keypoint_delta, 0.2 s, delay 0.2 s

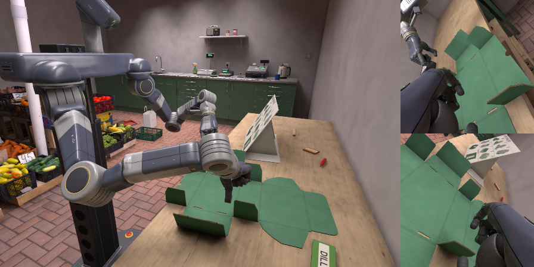R 101 389 554, 18 98 8, 38 -14 92, 31, tips 15 15 107, 16 78 108, 6 44 74, -10 40 66, -21 39 59. L 44 387 884, 24 96 -16, 22 11 97, 31, tips 16 -15 107, 16 -78 107, 6 -44 74, -10 -40 66, -21 -39 60. Base. Camera 503, 0 34 94, 100 -1 0

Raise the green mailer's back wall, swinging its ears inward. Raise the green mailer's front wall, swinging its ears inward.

R539487496532496505520492508t500500500i500500500m500500499r500500500l500500499 L422492512539483473529483485t500500499i500500500m500500500r500500500l500500500 B500500500
